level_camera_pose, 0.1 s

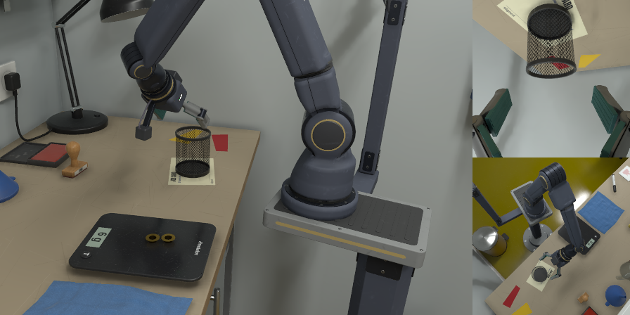R -97 351 992, 29 70 66, -91 0 41, 96. Camera 493, 2 40 92, 100 -5 0
R476588498529570566409500541096

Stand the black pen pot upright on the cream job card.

R475585497529569566409500541096
